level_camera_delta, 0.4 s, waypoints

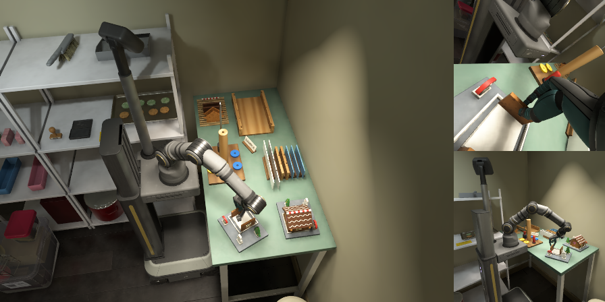R 38 1323 765, -2 100 3, -51 -4 86, 2, tips 13 28 105, 13 49 106, 5 38 54. Base. Camera 2243, -1 77 64, 100 1 0

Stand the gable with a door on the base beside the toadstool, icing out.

R502470509500500500504t500497500i499504500m500498505
